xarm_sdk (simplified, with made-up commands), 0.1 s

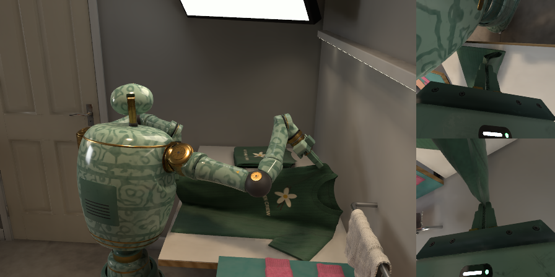R 347 -698 1108, 13 -69 -71, 99 16 2, 4. L 250 -104 969, -31 -25 -92, 94 7 -33, 5. Base. Camera -1091 -990 1708, 83 45 -33, 47 -88 -1
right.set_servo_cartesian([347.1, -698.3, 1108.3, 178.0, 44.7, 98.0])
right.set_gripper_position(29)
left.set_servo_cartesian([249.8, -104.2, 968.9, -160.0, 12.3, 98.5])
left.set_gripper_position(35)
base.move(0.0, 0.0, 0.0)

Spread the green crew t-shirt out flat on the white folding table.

right.set_servo_cartesian([346.7, -698.9, 1108.7, 178.1, 44.8, 97.9])
right.set_gripper_position(0)
left.set_servo_cartesian([249.8, -103.8, 968.7, -159.9, 12.3, 98.4])
left.set_gripper_position(0)
base.move(0.0, -0.1, 0.0)
